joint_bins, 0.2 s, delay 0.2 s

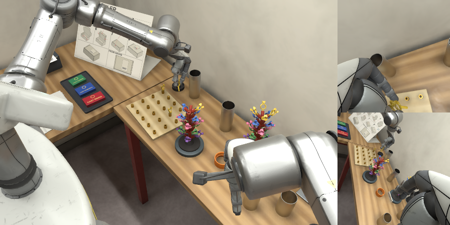R joints 81 96 -49 133 -71 64 -161, 388 -197 389, 0 0 -100, 71 70 0, 104, tips 9 -10 133, 25 112 135, 7 113 135, -11 113 131. L joints 97 67 -108 100 91 -56 69, 675 310 182, -36 -15 -92, -89 -24 39, 7, tips 16 -34 134, 17 -65 135, 7 -48 70, -11 -45 62. Torso joints 721. Base. Camera 69 -405 960, 43 56 -71, 77 -64 -3

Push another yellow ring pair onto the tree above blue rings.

128 128 128 128 128 128 128 255 128 128 128 128 128 128 128 128 128 128 128 128 124 130 143 127 144 133 83 0 128 128 128 128 128 128 128 128 128 128 128 128 128 128 128 128
